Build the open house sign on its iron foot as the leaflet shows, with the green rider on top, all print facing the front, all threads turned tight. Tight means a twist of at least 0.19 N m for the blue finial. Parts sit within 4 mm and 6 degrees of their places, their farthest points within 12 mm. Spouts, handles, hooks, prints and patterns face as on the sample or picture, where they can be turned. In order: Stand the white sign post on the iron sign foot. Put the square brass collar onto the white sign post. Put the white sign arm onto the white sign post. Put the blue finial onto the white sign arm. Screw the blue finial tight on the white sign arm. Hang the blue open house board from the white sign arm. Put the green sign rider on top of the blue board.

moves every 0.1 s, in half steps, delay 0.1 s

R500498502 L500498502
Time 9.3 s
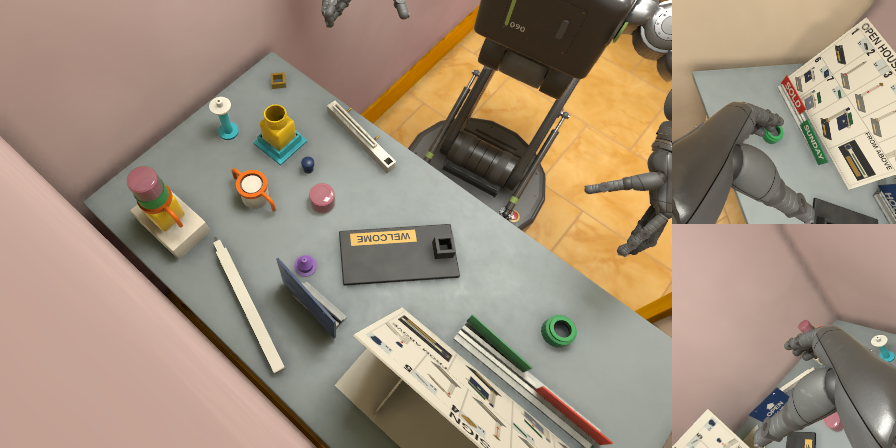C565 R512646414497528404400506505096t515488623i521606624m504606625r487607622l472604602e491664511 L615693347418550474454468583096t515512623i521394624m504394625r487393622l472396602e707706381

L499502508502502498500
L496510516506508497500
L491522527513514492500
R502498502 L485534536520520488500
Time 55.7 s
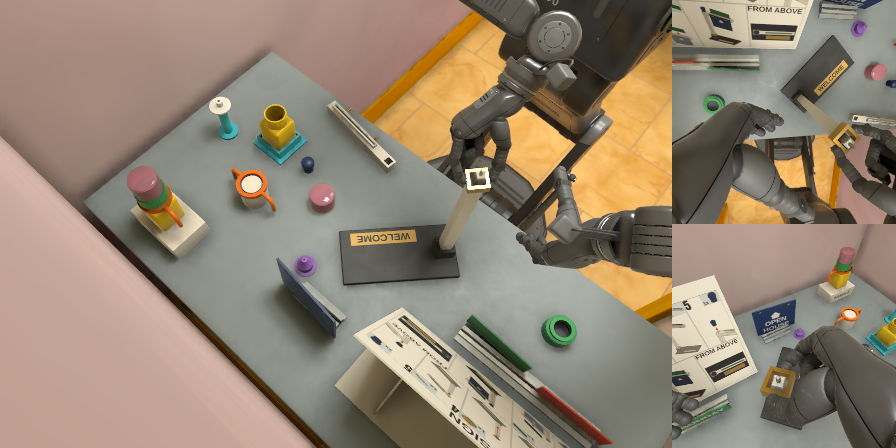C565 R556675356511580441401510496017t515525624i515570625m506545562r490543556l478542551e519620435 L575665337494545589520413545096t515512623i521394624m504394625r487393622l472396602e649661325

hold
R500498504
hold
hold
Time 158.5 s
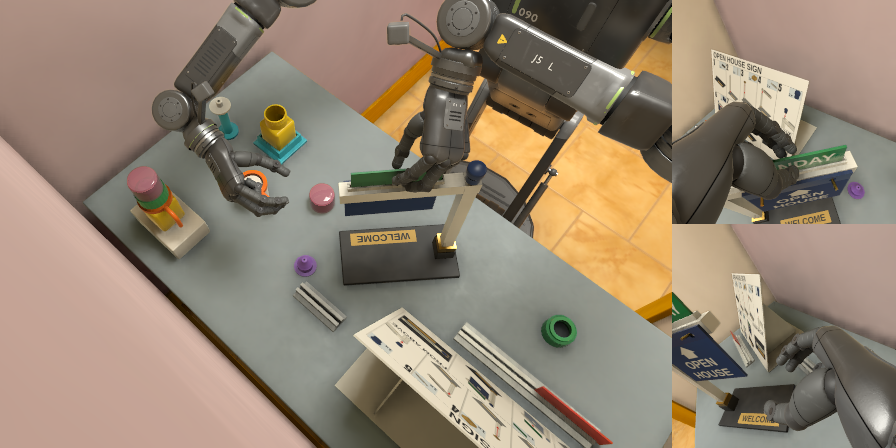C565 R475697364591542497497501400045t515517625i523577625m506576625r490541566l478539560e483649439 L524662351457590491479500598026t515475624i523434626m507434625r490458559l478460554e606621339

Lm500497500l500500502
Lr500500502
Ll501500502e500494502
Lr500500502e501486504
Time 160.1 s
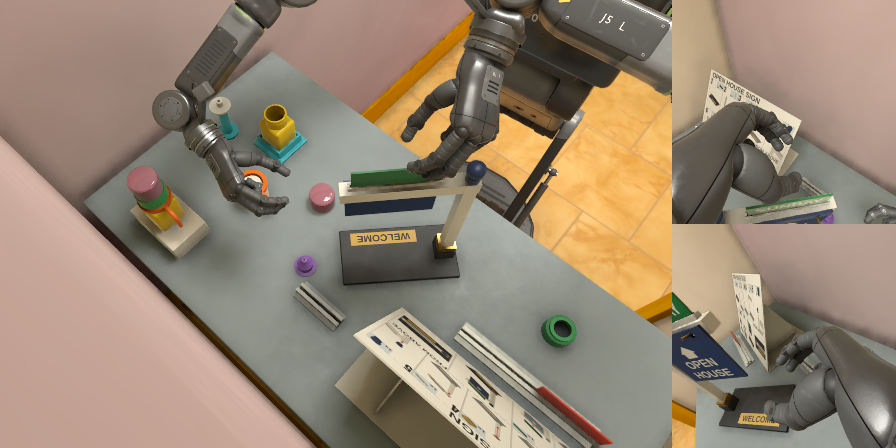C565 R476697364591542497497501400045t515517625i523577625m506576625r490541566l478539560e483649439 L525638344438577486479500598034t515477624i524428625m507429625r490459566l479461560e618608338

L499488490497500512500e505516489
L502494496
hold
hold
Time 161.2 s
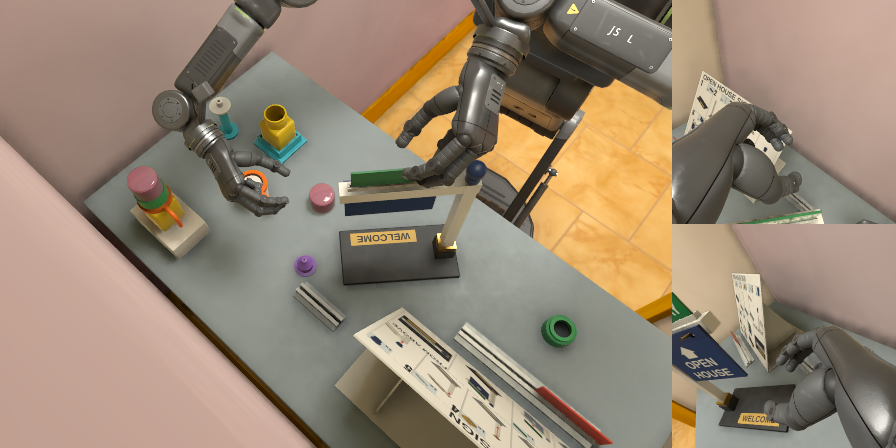C565 R476697364591542497497501400045t515517625i523577625m506576625r490541566l478539560e483649439 L524635341431571485479501598034t515477624i524428625m507429625r490459566l479461560e620611336

done
